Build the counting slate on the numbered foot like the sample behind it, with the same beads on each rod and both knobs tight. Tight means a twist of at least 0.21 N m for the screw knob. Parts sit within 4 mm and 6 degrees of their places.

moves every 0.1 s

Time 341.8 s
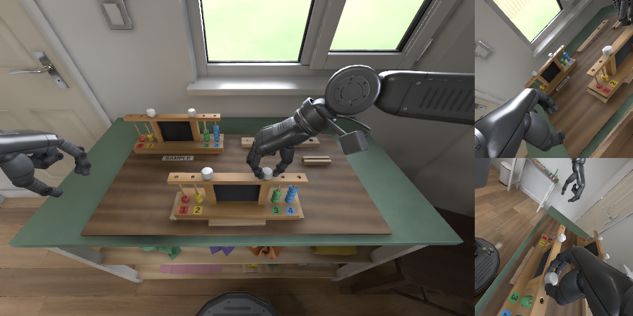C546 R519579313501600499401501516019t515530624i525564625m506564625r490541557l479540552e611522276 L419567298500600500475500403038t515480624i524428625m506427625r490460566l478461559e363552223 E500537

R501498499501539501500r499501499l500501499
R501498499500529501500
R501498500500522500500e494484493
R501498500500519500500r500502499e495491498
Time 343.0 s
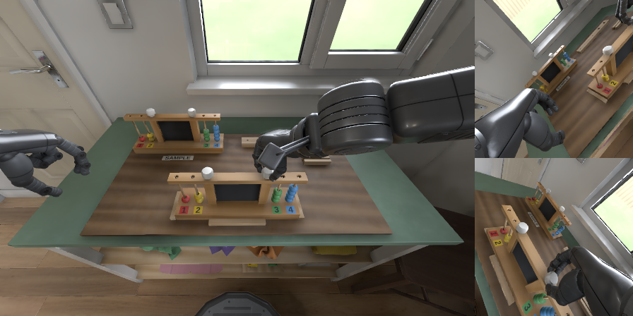C546 R519578312500600500454500589019t514530624i525563625m506565625r490543556l478541551e603504270 L419567298500600500475500403038t515480624i524428625m506427625r490460566l478461559e363552223 E500537

R501498500500518500500
R502498500500519500500t506526490e486493505
R502498500500519500500e488498509
R502498499500518500500
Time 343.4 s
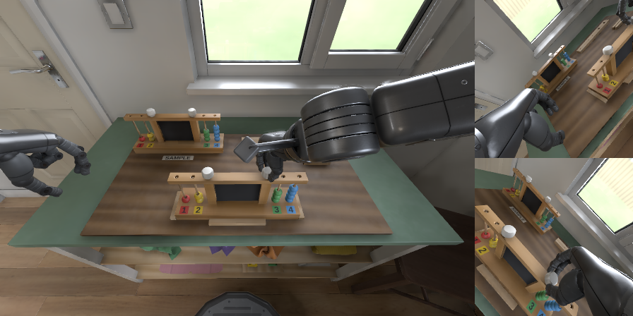C546 R519578312500600500474500597019t513530624i525563625m506565625r490543556l478541551e598501272 L419567298500600500475500403038t515480624i524428625m506427625r490460566l478461559e364552224 E500537

R502498499500516500500
R501498499500512500500
R502498499500509500500t508526490m499486494
R502498500500507500500
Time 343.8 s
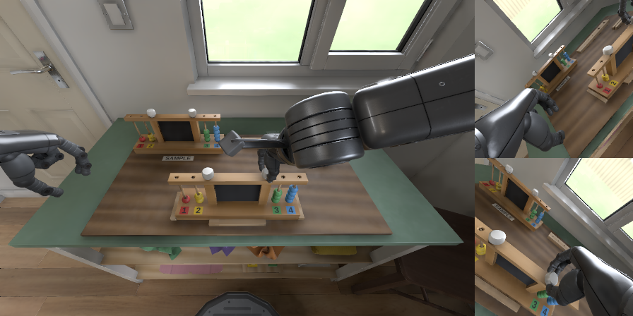C546 R519579313500600500494500600019t513530624i525563625m506565625r490543556l478541551e593500274 L419567298500600500475500403038t515480624i524428625m506427625r490460566l478461559e364552224 E500537

R502498500500506500500
R502498500500506500500
R502498499500507500500
R502498499500507500500
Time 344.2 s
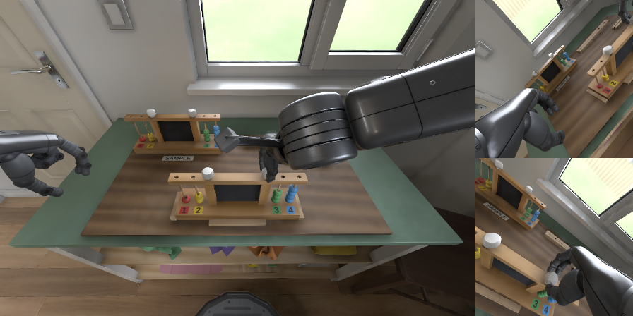C546 R519579313500600500502500600019t513530624i525563625m506565625r490543556l478541551e591499275 L419567298500600500475500403038t515480624i524428625m506427625r490460566l478461559e364552224 E500537

R502498500500507500500
R502498500500506500500
R502498500500506500500t509527490i496486495
R502498499499507500500
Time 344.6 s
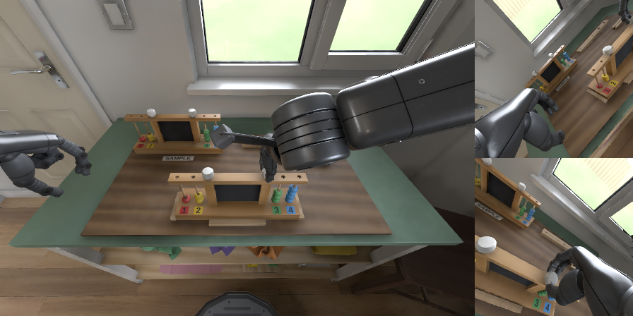C546 R519579313500600500509500600019t513530624i526563625m505565625r490543556l478541551e588498275 L419567298500600500475500403038t515480624i524428625m506427625r490460566l478461559e364552224 E500537

R502498499499510500500
R502499500500514500500
R502499500500514500500
R502499499500511500500
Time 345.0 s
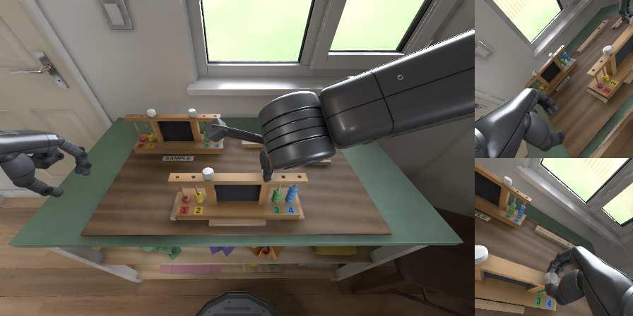C546 R519579313500600500525500597018t515530624i525563625m505564625r490543556l478541551e584497276 L419567298500600500475500403038t515480624i524428625m506427625r490460566l478461559e364552224 E500537

R502499499500508500500
R502499499500507500500
R502499499499507500500
R502499500499507500500t510526490i496485495
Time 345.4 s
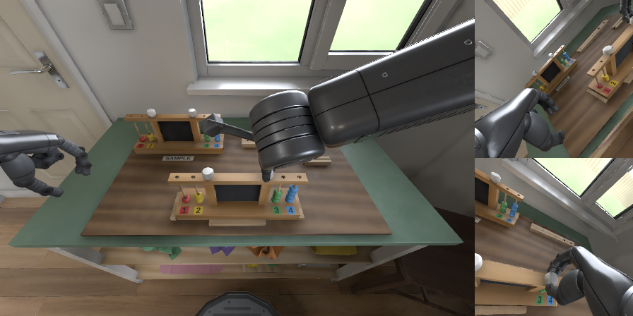C546 R519579313499600500534500594018t514530624i525563625m506564625r490543556l478541551e581496277 L419567298500600500475500403038t515480624i524428625m506427625r490460566l478461559e364552224 E500537

R502499500500509499500
R502499499500514499500
R502499499500515500500
R502499499499512500500
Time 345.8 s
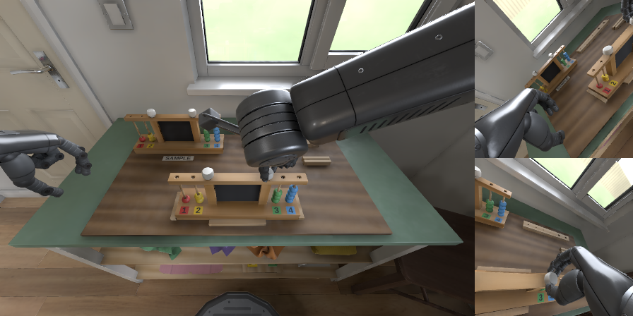C546 R519579313500600500548500587019t514530624i524563625m506564625r490543556l478541551e577495278 L419567298500600500475500403038t515480624i524428625m506427625r490460566l478461559e364552224 E500537

R502499499499508500500
R502499499500507500500e491497499
R502499499500498500500
Rt511527489
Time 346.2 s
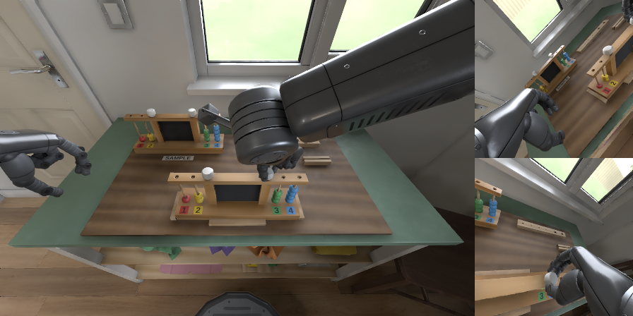C546 R519578312500600500555500583019t514530624i524563625m506564625r490543556l478541551e575494277 L419567298500600500475500403038t515480624i524428625m506427625r490460566l478461559e364552224 E500537

hold
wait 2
Rt505514496i498492498m500494498
Rt500500501i500499500m500499500
Rt500499500i500501500m500501500
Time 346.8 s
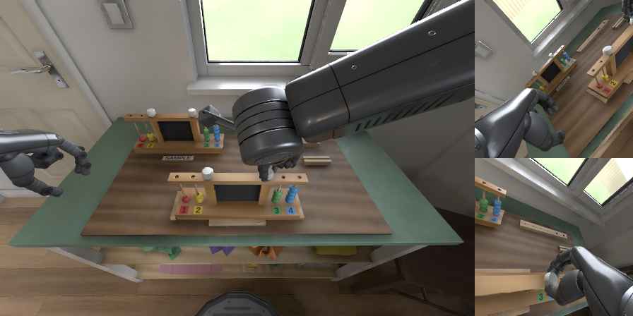C546 R519578312500600500551500586020t514528624i524563626m506564625r490543556l478541551e576494277 L419567298500600500475500403038t515480624i524428625m506427625r490460566l478461559e364552224 E500537

R501499499t500499500i500502500m500502500
Rt501499499i500502500m500503500
Rt501499500i500503500m500503500
Rt501492500i500509500m500508500r500498503l500499502
Rt500488500i500513500m500513500r500497504l501498505
